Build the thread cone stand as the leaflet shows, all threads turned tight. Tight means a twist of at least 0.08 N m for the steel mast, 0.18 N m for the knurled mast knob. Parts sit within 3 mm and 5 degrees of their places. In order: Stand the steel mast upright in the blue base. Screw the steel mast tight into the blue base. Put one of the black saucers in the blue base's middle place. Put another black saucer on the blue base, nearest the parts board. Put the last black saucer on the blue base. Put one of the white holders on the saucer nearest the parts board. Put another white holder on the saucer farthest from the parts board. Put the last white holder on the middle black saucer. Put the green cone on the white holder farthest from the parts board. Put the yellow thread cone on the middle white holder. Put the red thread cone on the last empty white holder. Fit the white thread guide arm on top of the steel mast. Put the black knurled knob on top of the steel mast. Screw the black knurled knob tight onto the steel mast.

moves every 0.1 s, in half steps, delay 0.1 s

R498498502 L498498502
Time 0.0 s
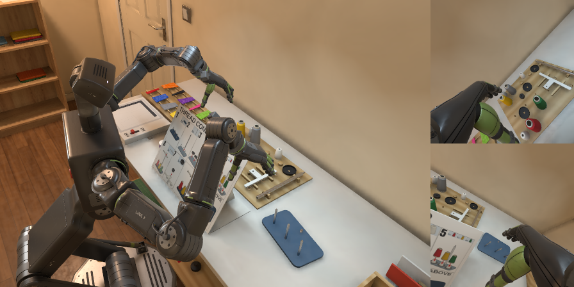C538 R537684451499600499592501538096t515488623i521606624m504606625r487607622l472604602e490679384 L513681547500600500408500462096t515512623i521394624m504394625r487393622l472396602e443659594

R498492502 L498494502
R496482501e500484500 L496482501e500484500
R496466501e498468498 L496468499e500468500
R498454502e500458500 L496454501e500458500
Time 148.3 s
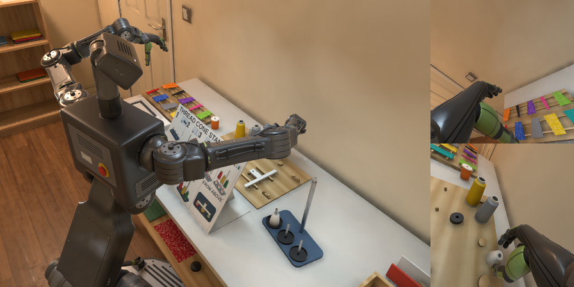C538 R581740551500600500496500600042t515518624i524575626m506576625r490540566l478538559e556665463 L445670626517596521439527425096t515512623i521394624m504394625r487393622l472396602e354658573

R499526497
R501514498
R499504497
hold
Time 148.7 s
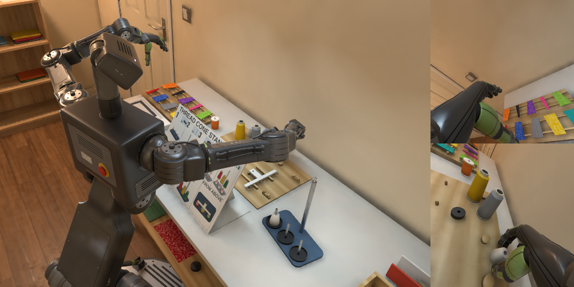C538 R582745551500600500496500600042t515518624i524575626m506576625r490540566l478538559e555669464 L445670626517596520439527425096t515512623i521394624m504394625r487393622l472396602e354658573

Rt500505500i500494500m500495500
hold
Rt500505500i500494500m500495500
Rt500504500i500494500m500495500
Rt500504500i500494500m500495500
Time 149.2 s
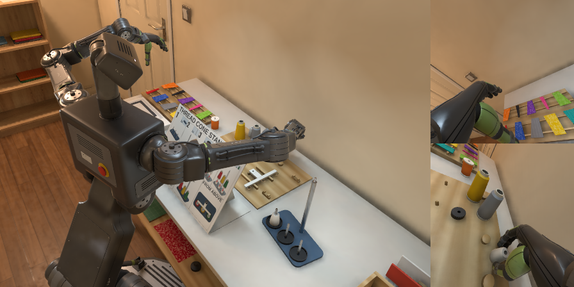C538 R581745551500600500496500600032t515523624i524569626m506571625r490540566l478538559e555669464 L445670626517596521439527425096t515512623i521394624m504394625r487393622l472396602e354658573

Rt500505500i500494500m500495500
Rt500500499i500499500m500495500
Rm500495500
Rt500505499i499495499m500499499
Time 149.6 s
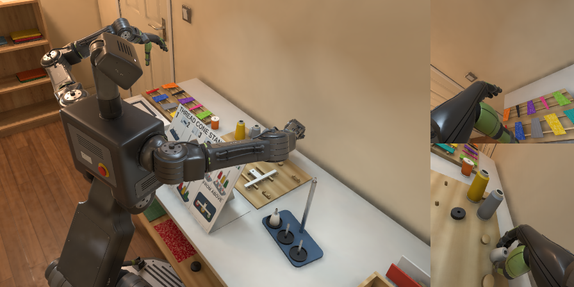C538 R581745551500600500496500600026t515525625i524565626m506565625r490540566l478538559e555669464 L445670626517596521439527425096t515512623i521394624m504394625r487393622l472396602e354658573

Rt501512498i499493498m500498498r500500499l501501499
Rr500500497l501501497
Rt501512498i499493498m500497499
Rt501512498m500496499r500500497l501500497
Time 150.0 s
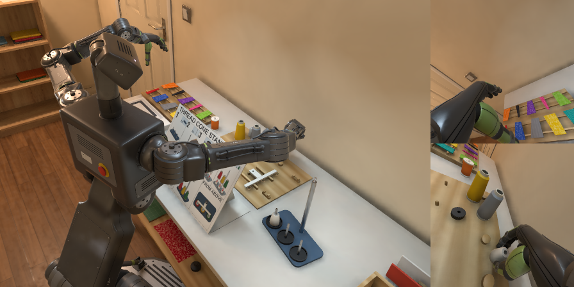C538 R581745551500600500496500600024t515525624i524564626m506564625r490540565l479539558e555669464 L445670626517596521439527425096t515512623i521394624m504394625r487393622l472396602e354658573

Rr500500497
Ri499492498r500500497l500500498
R499494497r500500497l500500498
R499474497
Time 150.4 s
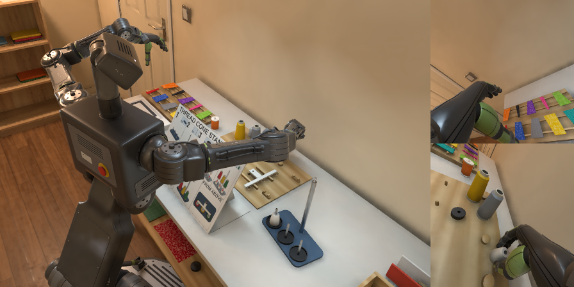C538 R581745551500600500496500600024t514525625i524564626m507564625r490540561l479539555e555669464 L445670626517596521439527425096t515512623i521394624m504394625r487393622l472396602e354658573

R501450498t502512497r500501497l500501498e501464496
R501430496
R499422497
R499432496r499501499l500501499
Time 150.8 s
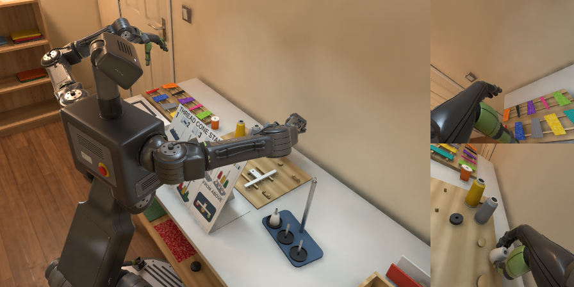C538 R582736551500600500496500600024t515525624i524564626m507564625r490541558l479540552e556662462 L445670626517596521439527425096t515512623i521394624m504394625r487393622l472396602e354658573

R499448497
R499472497
Rr500501499l500501499
hold
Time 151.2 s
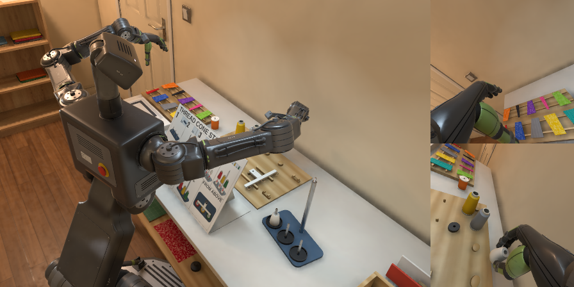C538 R581725551500600500496500600024t515525624i524564626m507564625r490542557l478541551e556656460 L445670626517596521439527425096t515512623i521394624m504394625r487393622l472396602e354658573

hold
R499496497 B500501499
B498505491
B495513475
B492523458
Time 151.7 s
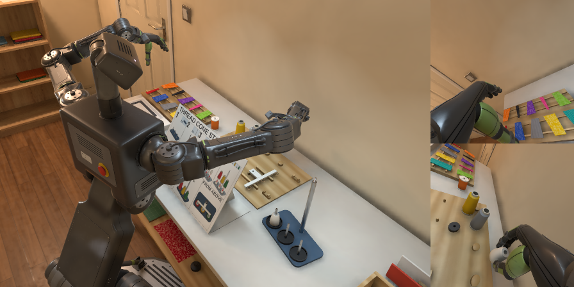C538 R582725550500600500497500600024t515525624i524564626m507564625r490542556l478542551e555656459 L446670626517596520438527426096t515512623i521394624m504394625r487393622l472396602e355658574

B490531445
B488536438
B487537435
Rt503512498r500501500 B488535437
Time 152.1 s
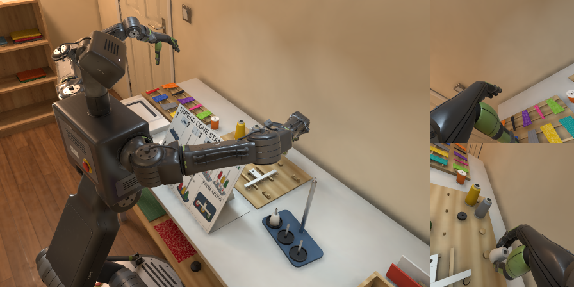C538 R581725530500600500512500599024t515525624i524564626m507564625r490542556l478542551e541656445 L459670627520596518428527436096t515512623i521394624m504394625r487393622l472396602e360658589

B490530445
B493523458
B496514474
hold
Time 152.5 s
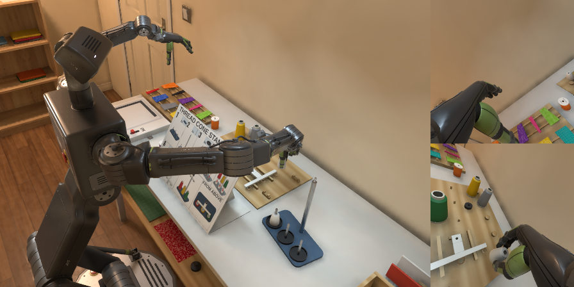C538 R577724511500600500528500596024t516525625i524564626m507564625r490543556l478542551e524657433 L472670626523596514418527449096t515512623i521394624m504394625r487393622l472396602e370658604

hold
hold
hold
Rt502513496i498491497
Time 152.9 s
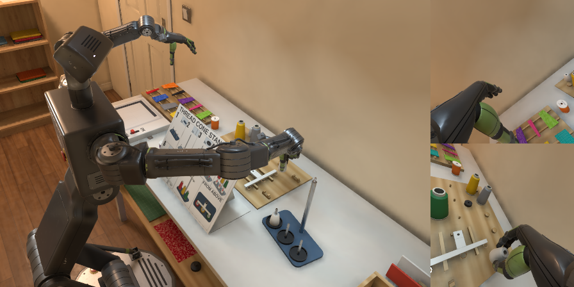C538 R577725508500600500530500595024t516525625i524564626m507564625r490543556l478542551e522657432 L475670625523596514417526451096t515512623i521394624m504394625r487393622l472396602e371658606

hold
Rt501514496m499496498
hold
hold
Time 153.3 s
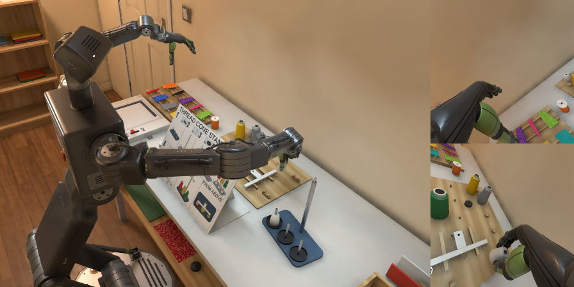C538 R577725509500600500530500595024t516526624i524564626m506564625r490543556l478542551e522656431 L474670626523596514417527451096t515512623i521394624m504394625r487393622l472396602e371658606

hold
R496466492
R491440480t502514497
R476450441500496500500t502515497i499490498m500495499
